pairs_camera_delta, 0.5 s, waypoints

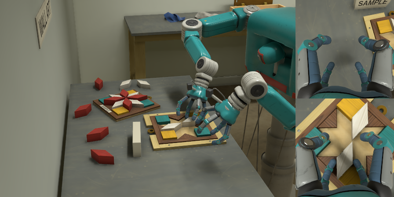R 169 74 1530, -33 94 -7, -20 0 98, 73, tips 0 -49 123, 48 0 123, 0 38 123, -38 0 123. L 193 107 1252, -62 69 37, -50 -71 49, 75, tips 0 45 123, 44 0 123, 0 -44 123, -44 0 123. Base. Camera 759, -2 -91 -42

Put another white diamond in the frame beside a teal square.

R: position x=+0 y=-5 z=-2 rotation rx=-0.1 ry=+0.1 rz=+0.0 grip=+7 thumb thumb_x=+0 thumb_y=+2 thumb_z=+0 index index_x=-1 index_y=+0 index_z=+0 middle middle_x=+0 middle_y=+9 middle_z=+0 ring ring_x=-9 ring_y=+0 ring_z=+0 | L: position x=+0 y=+0 z=+0 rotation rx=-0.2 ry=+0.2 rz=+0.3 grip=+1 thumb thumb_x=+0 thumb_y=+0 thumb_z=+0 index index_x=+1 index_y=+0 index_z=+1 middle middle_x=+0 middle_y=-1 middle_z=+1 ring ring_x=-1 ring_y=+0 ring_z=+1 | base forward=+0 left=+0 turn_left=+0.0
